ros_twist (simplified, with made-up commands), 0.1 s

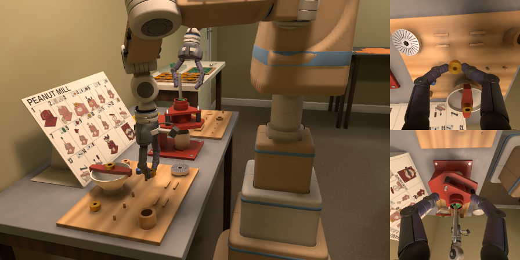R 361 -70 230, 6 34 -94, -100 7 -3, 63, tips 0 -41 146, 0 39 147. L 365 302 74, 0 0 -100, 4 100 0, 20, tips 0 19 145, 0 -18 146. Base. Camera 65 969 478, 23 -90 -37, -97 -24 -2

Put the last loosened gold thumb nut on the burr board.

right_twist: {linear: {x: -0.014, y: 0.102, z: 0.049}, angular: {x: 0.13, y: 0.00, z: -0.66}}
right_gripper: {position: 0.064}
right_thumb: {thumb_x: 0.000, thumb_y: 0.000, thumb_z: 0.000}
right_index: {index_x: 0.000, index_y: 0.000, index_z: 0.000}
left_twist: {linear: {x: -0.002, y: 0.000, z: -0.092}, angular: {x: 0.00, y: 0.00, z: 0.00}}
left_gripper: {position: 0.006}
left_thumb: {thumb_x: 0.000, thumb_y: 0.000, thumb_z: 0.000}
left_index: {index_x: 0.000, index_y: 0.000, index_z: 0.000}
cmd_vel: {linear: {x: 0.000, y: 0.000}, angular: {z: 0.00}}
